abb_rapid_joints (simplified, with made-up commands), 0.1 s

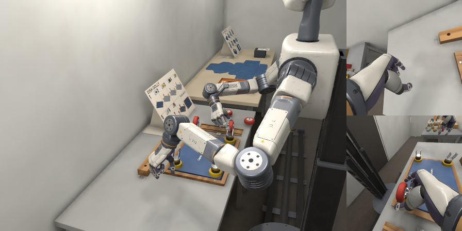R joints 28 36 -42 90 96 -98 -41, 349 -152 107, -65 -2 -76, -4 100 0, 52, tips 15 1 125, 15 93 126, 6 43 72, -10 42 62, -22 39 56. L joints 21 60 -28 109 43 -83 59, 491 380 146, -21 -12 -97, -86 -46 25, 30, tips 15 -16 124, 15 -78 125, 6 -44 74, -10 -40 66, -21 -39 59. Torso joints 801. Base. Camera 88 1218 847, 35 -83 -44, -93 -37 -4
T_ROB_R: MoveAbsJ [27.6,35.8,-41.7,90.4,96.3,-98.2,-41.4], v10, fine, tool0;
T_ROB_R: g_MoveTo 51.6;
T_ROB_R: Set_thumb [15.5,1.1,124.5];
T_ROB_R: Set_index [15.1,92.9,125.6];
T_ROB_R: Set_middle [6.1,42.7,71.7];
T_ROB_R: Set_ring [-10.3,41.8,61.8];
T_ROB_R: Set_little [-21.7,39.5,56.3];
T_ROB_L: MoveAbsJ [21.0,59.8,-28.0,108.6,42.9,-83.0,58.6], v10, fine, tool0;
T_ROB_L: g_MoveTo 29.9;
T_ROB_L: Set_thumb [15.2,-15.7,124.2];
T_ROB_L: Set_index [14.8,-77.6,125.2];
T_ROB_L: Set_middle [6.0,-43.6,74.1];
T_ROB_L: Set_ring [-9.7,-40.5,66.0];
T_ROB_L: Set_little [-21.1,-38.6,59.2];
Set_torso [801.4];
Set_base [0.0,0.0,0.0];

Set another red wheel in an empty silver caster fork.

T_ROB_R: MoveAbsJ [28.6,35.5,-41.6,90.2,96.7,-98.8,-40.7], v40, fine, tool0;
T_ROB_R: g_MoveTo 52.1;
T_ROB_R: Set_thumb [15.4,0.9,124.5];
T_ROB_R: Set_index [15.1,92.4,125.6];
T_ROB_R: Set_middle [6.1,43.5,73.7];
T_ROB_R: Set_ring [-10.3,41.5,63.2];
T_ROB_R: Set_little [-21.4,39.5,58.2];
T_ROB_L: g_MoveTo 29.6;
T_ROB_L: Set_thumb [15.2,-15.8,124.2];
T_ROB_L: Set_index [14.8,-77.5,125.2];
T_ROB_L: Set_middle [5.8,-43.8,74.1];
T_ROB_L: Set_ring [-9.8,-40.7,65.9];
T_ROB_L: Set_little [-20.7,-38.6,59.2];
